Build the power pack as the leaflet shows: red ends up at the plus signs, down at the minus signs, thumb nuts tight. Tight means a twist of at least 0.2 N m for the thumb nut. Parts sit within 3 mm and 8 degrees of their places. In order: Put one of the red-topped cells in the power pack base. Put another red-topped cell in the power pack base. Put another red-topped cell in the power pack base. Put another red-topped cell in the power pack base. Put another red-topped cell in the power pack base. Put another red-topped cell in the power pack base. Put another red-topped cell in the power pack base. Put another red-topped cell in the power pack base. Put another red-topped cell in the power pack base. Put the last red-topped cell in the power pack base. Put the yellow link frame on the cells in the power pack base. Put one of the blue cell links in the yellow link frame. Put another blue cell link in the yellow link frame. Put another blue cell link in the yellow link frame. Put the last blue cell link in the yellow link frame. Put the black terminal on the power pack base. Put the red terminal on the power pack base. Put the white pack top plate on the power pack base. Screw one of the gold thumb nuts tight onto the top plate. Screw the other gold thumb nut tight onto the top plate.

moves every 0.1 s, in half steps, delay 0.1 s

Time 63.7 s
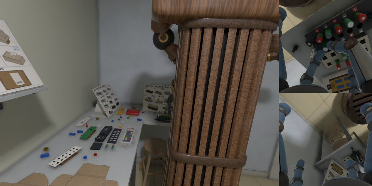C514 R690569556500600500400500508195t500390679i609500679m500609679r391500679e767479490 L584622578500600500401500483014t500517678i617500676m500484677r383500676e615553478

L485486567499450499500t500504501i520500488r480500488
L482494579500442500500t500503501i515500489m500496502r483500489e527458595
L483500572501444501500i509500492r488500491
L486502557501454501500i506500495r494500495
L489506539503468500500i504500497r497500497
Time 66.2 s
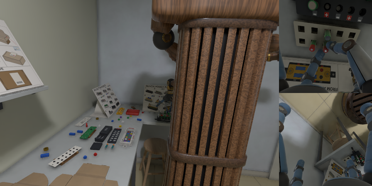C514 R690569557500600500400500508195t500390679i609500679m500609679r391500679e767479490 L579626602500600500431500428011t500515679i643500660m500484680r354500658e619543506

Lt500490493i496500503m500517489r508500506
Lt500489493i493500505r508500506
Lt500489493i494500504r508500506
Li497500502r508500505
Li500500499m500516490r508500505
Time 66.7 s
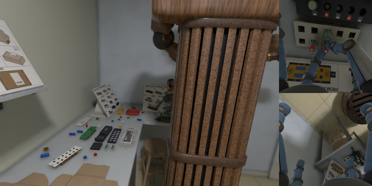C514 R690569557500600500400500508195t500390679i609500679m500609679r391500679e767479490 L579626602500600500431500428008t500515678i632500669m500486678r362500664e619543506

L499494499i502500499r508500505
L499476499r507500504
L497456497r507500504
L497438492i502500499r506500504
L498432482e520476496
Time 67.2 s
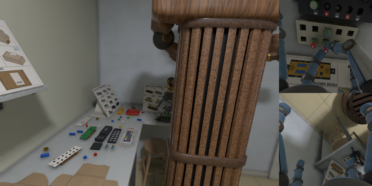C514 R690569557500600500400500508195t500390679i609500679m500609679r391500679e767479490 L579622602500600500431500428008t500515678i628500672m500486678r375500672e620542506

L497450456500502500500r506500503e520484472
L496476431500504500500r506500503e515498446
L495492417499504501500e510506430
L495502417497504500500e504506430
L496524434e498508446
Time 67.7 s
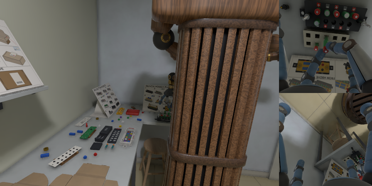C514 R690569556500600500400500508195t500390679i609500679m500609679r391500679e767479490 L578611589500600501429501430008t500515678i629500671m500486678r383500676e625540495

L495542458497502500500e493512464
L496544480e492512482
L498534493
L500518497
hold
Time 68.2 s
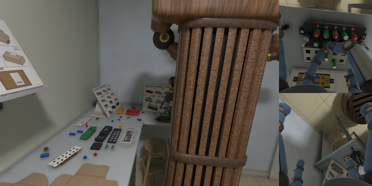C514 R690569557500600500400500508195t500390679i609500679m500609679r391500679e766479490 L578620579500600500428500431008t500515678i629500671m500486678r384500677e624543485

hold
hold
hold
L497500497
L497504497
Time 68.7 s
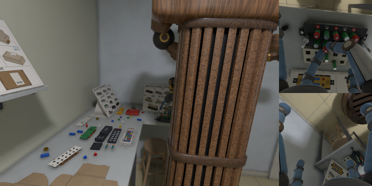C514 R690569556500600500400500508195t500390679i609500679m500609679r391500679e767479490 L578620578500600500428500431008t500515678i629500671m500486678r384500677e623543485

L497508497
L497510497
L499510499
L499510499
L497508497
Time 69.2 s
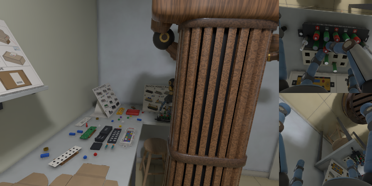C514 R690569557500600500400500508195t500390679i609500679m500609679r391500679e766479490 L578623578500600500428500431008t500515678i629500671m500486678r384500677e623544485

L497504497
hold
L499500499
hold
Lt500492495m500512493
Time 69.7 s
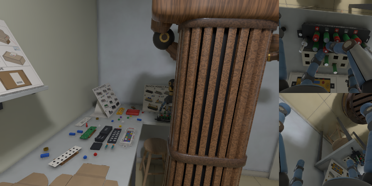C514 R690569557500600500400500508195t500390679i609500679m500609679r391500679e767479490 L578624578500600500428500431008t500515678i629500671m500486678r384500677e622544485

Lt500497499m500504498
Lt500501500m500499500
Lt500501500m500499500
Lt500502499m500499499
L499498499m500499499
L499494499
L499478499i503500498m500498500r495500497
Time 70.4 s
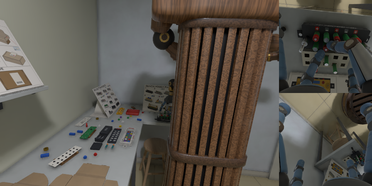C514 R690569557500600500400500508195t500390679i609500679m500609679r391500679e766479490 L578624578500600500428500431014t500518678i629500671m500484678r384500677e622544485

L497462503t500500501i509500493m500498501r484500491
L488458525500498500500t500501501i512500491m500498501r479500488
L481462550t500504501m500495501r483500489
L475476575500496500500t500505500r487500491e495494585
L473494586i505500495r491500493e488496593
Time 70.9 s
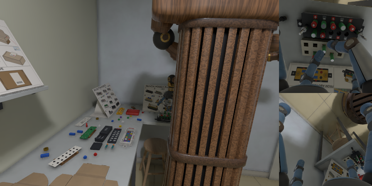C514 R690569556500600500400500508195t500390679i609500679m500609679r391500679e766479490 L576615586500600500429500430020t500520679i640500663m500480679r363500664e623543491

L474510579501496499500i505500495r494500495e481502580
L479522559r498500498e480504560
L486526533i505500496r496500496
L492524512m500499500
L497514500i505500496
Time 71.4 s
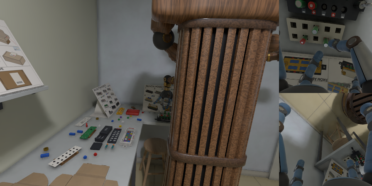C514 R690569557500600500400500508195t500390679i609500679m500609679r391500679e767479490 L570619603500600499430500428025t500523678i641500662m500478679r357500661e618543511

Li504500496
Li502500498
hold
L499500499
L497512500
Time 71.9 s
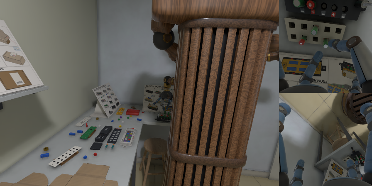C514 R690569557500600500400500508195t500390679i609500679m500609679r391500679e767479490 L570620603500600500430500428026t500523678i646500658m500477679r357500660e618544510

L497524500
L497524497
L497518497
L499510499
L499504499
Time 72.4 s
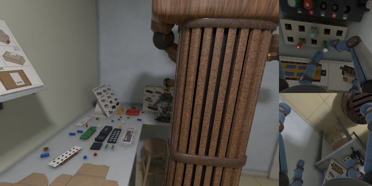C514 R690569557500600500400500508195t500390679i609500679m500609679r391500679e767479490 L570626603500600500430500428026t500523678i646500658m500477679r357500660e616546510

hold
L497500497t500498501m500503500r497500497
Lt500493501m500509500
Lt500495500m500503499
Lt500495497i498500502m500508496r498500498
Lt500497500i500500499m500503500r496500496
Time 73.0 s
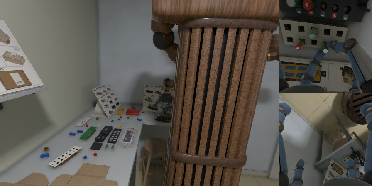C514 R690569557500600500400500508195t500390679i609500679m500609679r391500679e767479490 L570626603500600500430500428015t500518679i646500658m500483679r358500661e616546510

Lt500497501i500500499m500503501
Lt500499499i500500499m500501499r496500496
Lt500495495i497500503m500509493r499500499
Lt500491493i496500504m500515489r503500502
Li492500506m500514491r506500504
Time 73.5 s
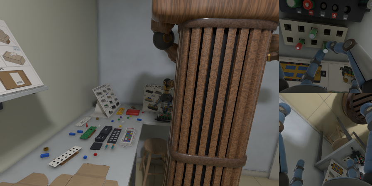C514 R690569557500600500400500508195t500390679i609500679m500609679r391500679e767479490 L570626603500600500430500428010t500515678i644500658m500485677r360500663e616546510

Lt500491495i492500506m500512493r506500504
Li492500506r503500502
Li492500505
Li492500505r498500498
L499496499i492500505
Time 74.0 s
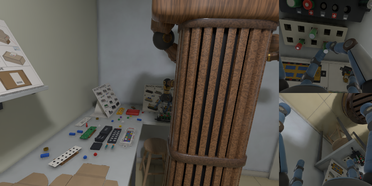C514 R690569557500600500400500508195t500390679i609500679m500609679r391500679e767479490 L570626603500600500430500428009t500515677i633500667m500487676r373500672e616546510

L499476499i493500504r497500498
L497454497i493500504e513482507
L498438493i493500504e519476503
L499432483e520478496
L501452455500502500500i494500503e518490468
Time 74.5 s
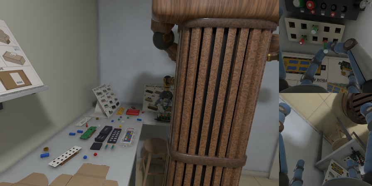C514 R690569557500600500400500508195t500390679i609500679m500609679r391500679e767479490 L570618602500600501430501428009t500515677i621500674m500487676r375500673e619543510

L501476428500504500500e516500441
L503492414e512504427
L502504415497504500500e510506427
L503524435
L500542459497502500500
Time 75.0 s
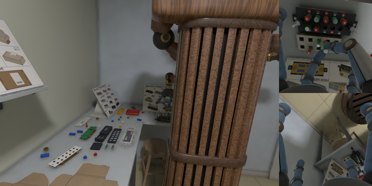C514 R690569556500600500400500508195t500390679i609500679m500609679r391500679e767479490 L571611585500600501428501430009t500515677i616500677m500487676r374500673e623543494

L499544480
L497534492
L497516497
L500504497
hold
